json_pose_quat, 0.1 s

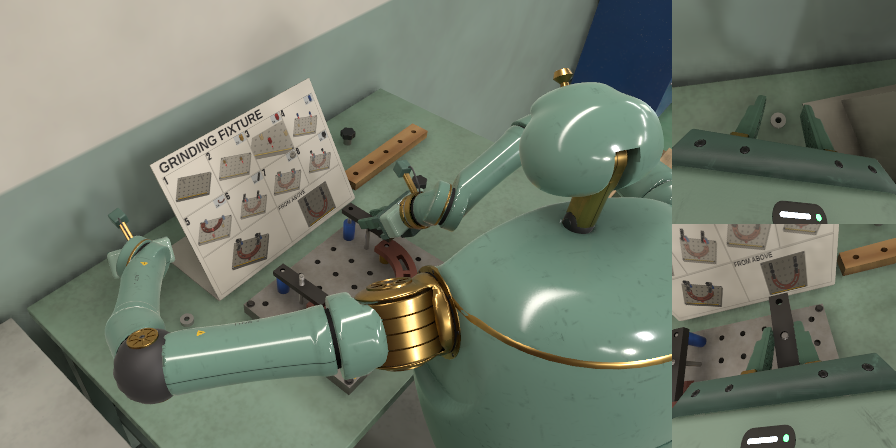R 473 102 114, 66 37 -65, 49 -87 0, 27. L 567 557 65, 76 7 -64, 9 -100 0, 48. Base. Camera -334 489 960, 67 -26 -70, -33 -94 3
{"right": {"position": [0.473, 0.102, 0.114], "rotation": [0.104, -0.878, -0.231, -0.405], "gripper": 0.027}, "left": {"position": [0.567, 0.557, 0.065], "rotation": [0.019, -0.905, -0.043, -0.423], "gripper": 0.048}, "base": [0.000, 0.000, 0.000]}

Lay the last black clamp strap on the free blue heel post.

{"right": {"position": [0.473, 0.102, 0.097], "rotation": [0.104, -0.878, -0.231, -0.406], "gripper": 0.001}}
